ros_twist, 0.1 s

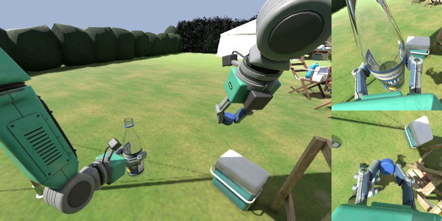R 435 -163 391, 41 0 -91, 0 -100 0, 31. L 497 110 214, 84 -45 -30, -48 -88 0, 64. Base. Head 0 27. Camera 135 0 568, 89 0 -46, 0 -100 0

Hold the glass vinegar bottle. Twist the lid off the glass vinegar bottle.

right_twist: {linear: {x: 0.000, y: 0.000, z: 0.000}, angular: {x: 0.00, y: 0.00, z: 0.00}}
right_gripper: {position: 0.021}
left_twist: {linear: {x: 0.000, y: 0.000, z: 0.000}, angular: {x: 0.00, y: 0.00, z: 0.00}}
left_gripper: {position: 0.054}
cmd_vel: {linear: {x: 0.328, y: 0.075}, angular: {z: -0.15}}
head: {pan: 0.00, tilt: 0.00}
